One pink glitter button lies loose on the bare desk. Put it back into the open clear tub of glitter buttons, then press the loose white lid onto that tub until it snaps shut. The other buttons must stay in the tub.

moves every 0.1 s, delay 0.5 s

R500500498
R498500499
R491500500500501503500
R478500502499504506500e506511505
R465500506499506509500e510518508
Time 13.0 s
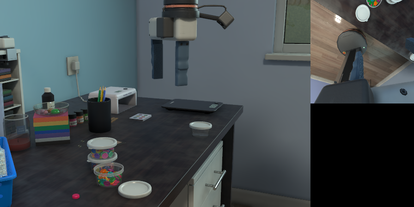C512 R510525417500600500458500591096e528436471

R453499511499509512500e511524508
R444498516499512514500e512531507
R440498521500514515500
R441501525500517514500
R445505526499519511500
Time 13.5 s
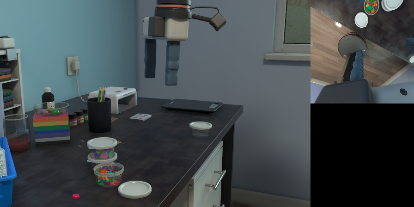C512 R503525418494600499462499592096e529438471

R452512524499519508500
R462520517499519504500
R472526506498517499500
R481531493497514495500
R490533479497511491500
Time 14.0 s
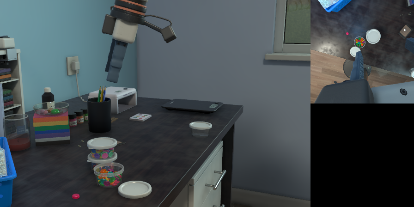C512 R473525429471596502487494599096e535456474

R496531466497507489500
R501526458497503489500
R505520455497501489500
R507514457497499490500
R507508463498497492500
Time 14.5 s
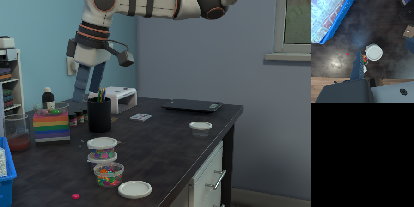C512 R457538433475597506517499598096e532482460

R506504472499497494500
R504502483
R503500493
R502499498500500500500
R501499500
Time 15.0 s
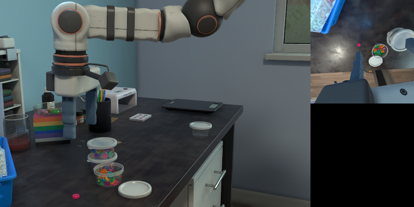C512 R458550411496600501520500598096e523491436

hold
hold
hold
hold
R502499500
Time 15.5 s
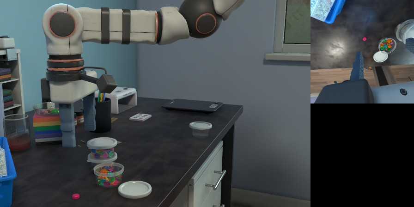C512 R459551405500600500518500598096e521492429

hold
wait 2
R501503499e500504500
R501511499e500512500
R501517499e500518501
R501516500e500517501
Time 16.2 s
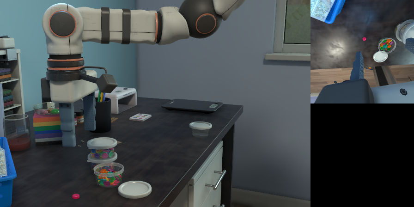C512 R459551405500600500518500598096e521492429

R501510500e500511501
hold
hold
hold
hold
R501504499500500500460
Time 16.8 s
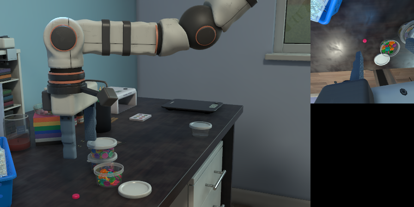C512 R459557405500600500518500598096e522498429

R501510499500500500460
R501519500500500500460
R501527500500500500460
R502528499500500500460
R502525499500500501475
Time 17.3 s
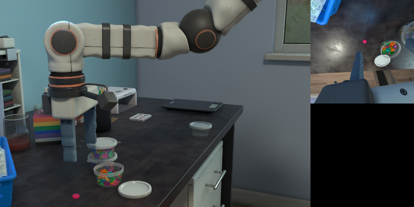C512 R459558405500600500518500598096e522499429

R501519500500500501500
R501514500
R501510500
R501508500
R501504499
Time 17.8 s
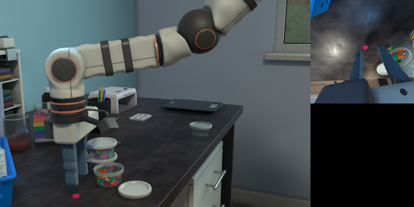C512 R460571405501600500518500598028e521499426

hold
hold
R501499500500500500472
hold
hold
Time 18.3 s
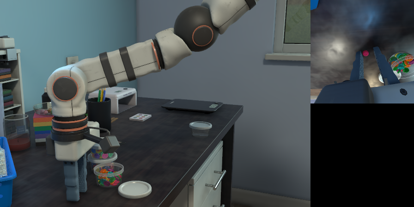C512 R460578405500600500518500598028e519498423

hold
hold
hold
hold
hold
R501494500
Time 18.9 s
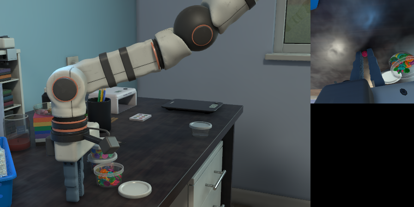C512 R459578405500600500518500598013e519498423

R502487501
R505478505
R510473510500501501500
R516476517501505503500
R521484523502508506500
R524492527502509507500
R524497528501509506500
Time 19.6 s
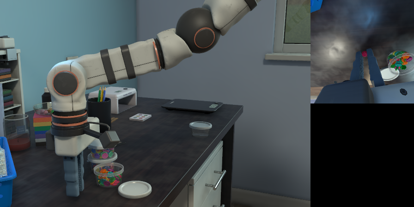C512 R460574405500600500518500598012e520499424

R518500521501506505500
R511500512501504503500
R505500504
R502500501
hold
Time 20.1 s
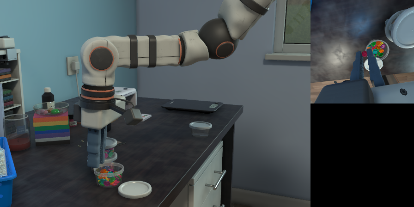C512 R469565417490599503530500595012e533503441

hold
R501505499
R501510499
R500512499
R500512498500500500510
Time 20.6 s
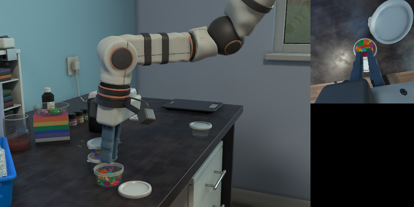C512 R473565422487599505535500594012e539502450

R500507498500500500507
hold
hold
hold
R501500500
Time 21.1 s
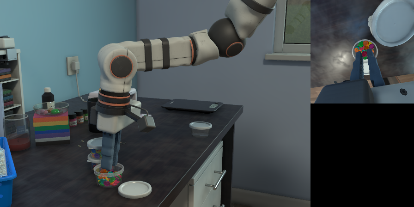C512 R473570422487599505535500594012e539503449

hold
hold
hold
hold
hold
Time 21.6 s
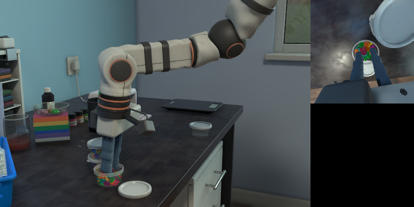C512 R473571422487599505535500594020e539504448

hold
hold
hold
R501495499
R501490499
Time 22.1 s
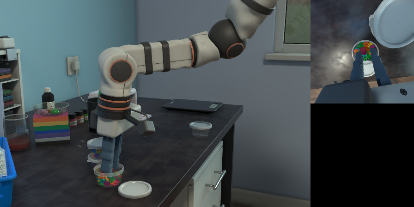C512 R473571422487599505535500594020e539504448

R503487496500499499500
R507488490499498498540
R514494481499497496540
R520501473498497494540
R521503471498496494540
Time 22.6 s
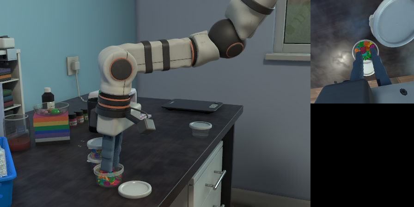C512 R474570422487599505535500594020e539503448

R520503473498496494521
R515503480498497495500
R509502488499498497500
R504500494
hold
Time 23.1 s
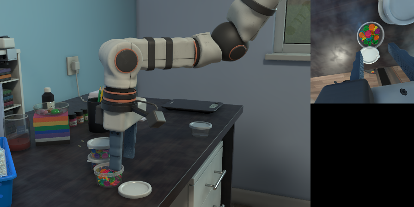C512 R480566413494600502530500595060e540505446

hold
R501500500
R501501500
R500506500500502500500
R499512501500504500500
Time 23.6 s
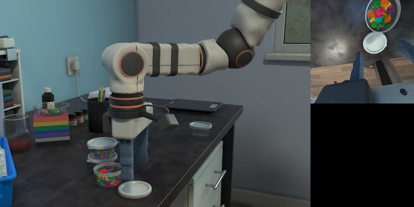C512 R486567405500600500526500596081e542508441

R499517501500505500500
R499519501500506500500
R500516500500504500500
R501512500
R501506500
R501501500
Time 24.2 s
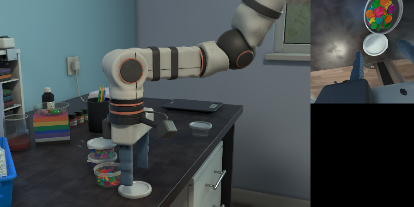C512 R485571406500600500530500595081e542509440

hold
R501500500500500500483
hold
R500499499
R500499499
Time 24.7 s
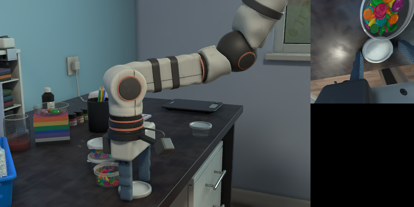C512 R485578406500600500534500594081e542510438

hold
R501500500500500500494
hold
hold
hold
R502494498
